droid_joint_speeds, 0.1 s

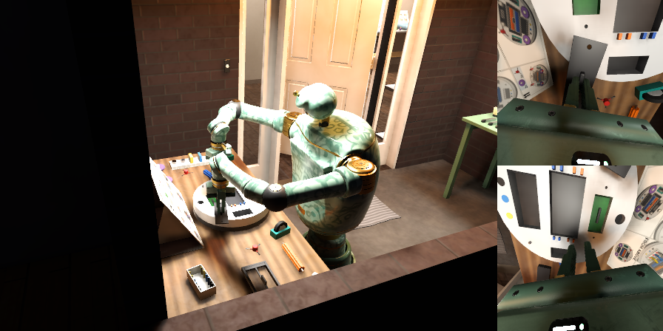R joints 103 57 -87 118 -125 115 -88, 446 -250 181, 0 0 -100, 93 37 0, 17. L joints 95 1 -87 76 119 -112 6, 503 -52 122, 0 0 -100, -97 26 0, 7. Torso joints 260. Base. Camera 889 1138 1022, -34 -81 -49, -93 37 3

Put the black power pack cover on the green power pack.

[-0.01, 0.04, 0.00, 0.00, 0.01, -0.02, -0.03, 0.84, 0.00, -0.05, -0.01, -0.05, 0.00, -0.01, 0.00, 1.00, 0.000, -0.003, -0.025, 0.02]
